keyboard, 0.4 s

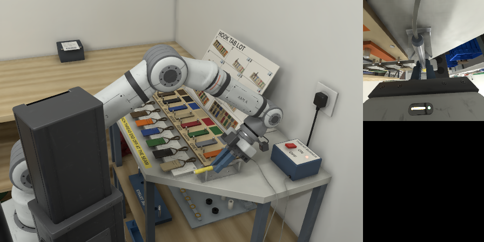R 127 698 856, -66 70 -29, 40 0 -92, 12. Base. Camera 1533, 2 53 85, 100 -3 0

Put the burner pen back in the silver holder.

> a1 w1 z19
